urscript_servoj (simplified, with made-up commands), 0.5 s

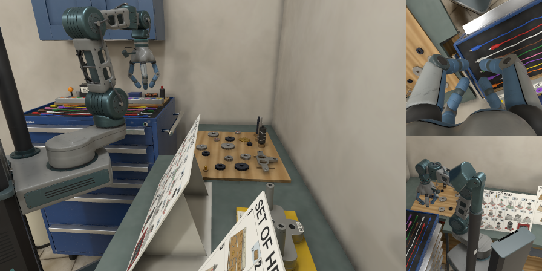R joints -19 -10 -18 109 0 89 -38, 427 170 1113, 0 0 -100, 40 92 0, 34, tips 0 -26 158, 26 0 157, 0 26 157, -26 0 157. Torso joints 573. Base. Camera -63 -857 1292, 58 73 -36, 78 -63 0
servoj([-0.3302, -0.1756, -0.3168, 1.9082, 0.0037, 1.5489, -0.6555])
rq_move(202)
set_thumb([0.000, -0.026, 0.158])
set_index([0.026, 0.000, 0.157])
set_middle([0.000, 0.026, 0.157])
set_ring([-0.026, 0.000, 0.157])
set_torso([0.573])
set_base([0.000, 0.000, 0.0000])

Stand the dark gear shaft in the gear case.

servoj([-0.3313, -0.1774, -0.3213, 1.9104, 0.0102, 1.5496, -0.6588])
rq_move(201)
set_thumb([0.000, -0.027, 0.158])
set_index([0.027, 0.000, 0.158])
set_middle([0.000, 0.027, 0.158])
set_ring([-0.027, 0.000, 0.158])
set_base([0.049, -0.007, -0.3127])
